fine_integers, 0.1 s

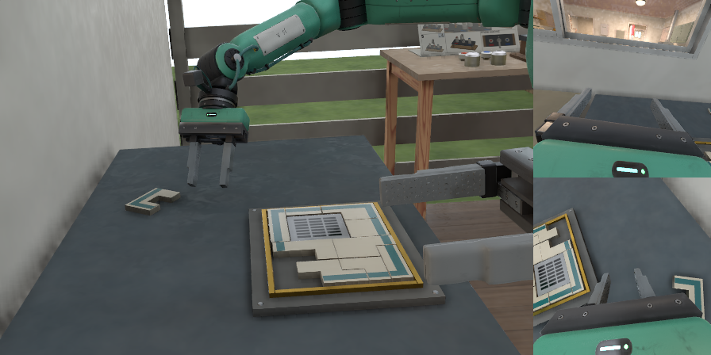R 678 -74 75, 11 61 -79, 98 -18 -1, 45. L 460 475 256, 100 4 -7, 4 -100 -7, 110. Base. Camera 539 797 414, 4 -93 -36, -100 -3 -5
67806,-7406,7540,-20198,-16776,-6938,4466,46033,47464,25593,-22453,313,-20858,11000,0,0,0

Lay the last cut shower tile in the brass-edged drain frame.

72328,-10346,7059,-21186,-15845,-7355,4466,46030,47463,25603,-22436,316,-20873,11000,-3,15,5
